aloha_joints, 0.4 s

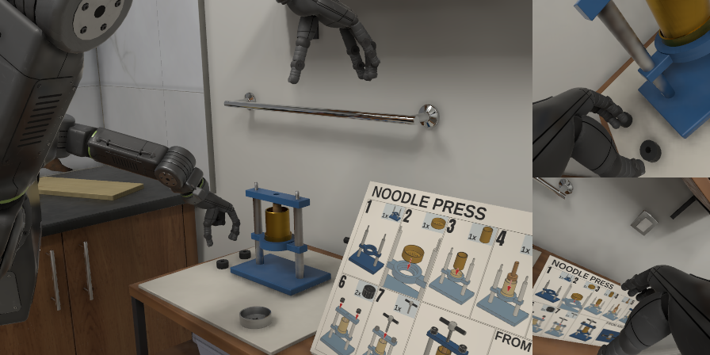R joints 157 29 -129 86 119 -71 42, 523 -157 461, 0 0 -100, 100 0 0, 81, tips 13 -10 103, 18 89 104, 3 90 105, -11 90 102, -24 88 86. L joints 109 81 -123 118 50 -60 72, 485 388 76, 0 0 -100, -93 -36 0, 48, tips 12 -9 105, 20 -69 105, 6 -70 106, -8 -33 55, -18 -33 50. Torso joints 638. Base. Camera 191 -936 515, 28 93 -22, 95 -30 -4
[1.900, 1.408, -2.146, 2.055, 0.869, -1.044, 1.258, 0.59, 0.012, -0.009, 0.105, 0.020, -0.069, 0.105, 0.006, -0.070, 0.106, -0.008, -0.033, 0.055, -0.018, -0.033, 0.050, 2.742, 0.510, -2.256, 1.494, 2.083, -1.243, 0.737, 1.00, 0.013, -0.010, 0.103, 0.018, 0.089, 0.104, 0.003, 0.090, 0.105, -0.011, 0.090, 0.102, -0.024, 0.088, 0.086, 0.638, 0.000, 0.000, 0.000]

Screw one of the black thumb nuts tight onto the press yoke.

[1.806, 1.390, -2.147, 2.036, 0.785, -0.986, 1.327, 0.60, 0.013, -0.009, 0.105, 0.020, -0.070, 0.105, 0.006, -0.070, 0.106, -0.008, -0.033, 0.055, -0.017, -0.033, 0.050, 2.743, 0.510, -2.256, 1.494, 2.083, -1.243, 0.737, 1.00, 0.013, -0.010, 0.103, 0.018, 0.089, 0.104, 0.003, 0.090, 0.105, -0.011, 0.090, 0.102, -0.024, 0.088, 0.086, 0.638, 0.000, 0.000, 0.000]
